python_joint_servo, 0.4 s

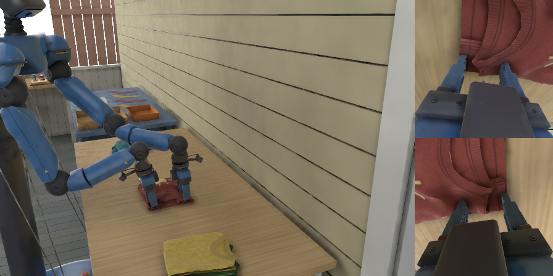R joints -13 10 103 5 -105 -7, 505 -97 30, 12 11 -99, 37 -93 -6, 62. L joints -27 49 40 -6 -88 -131, 635 -47 30, 5 9 -99, -37 93 6, 62. Torso joints 646. Base. Camera 744 -1442 753, 0 95 -33, 100 -1 -3
right.servo_j([-0.231, 0.181, 1.792, 0.084, -1.828, -0.118])
right.gripper.move(0.062)
left.servo_j([-0.479, 0.849, 0.694, -0.101, -1.539, -2.285])
left.gripper.move(0.062)
torso.move(0.646)
base.move(0.000, 0.000, 0.000)

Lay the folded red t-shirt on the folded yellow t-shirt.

right.servo_j([-0.231, 0.179, 1.784, 0.084, -1.817, -0.120])
left.servo_j([-0.479, 0.849, 0.684, -0.101, -1.528, -2.284])
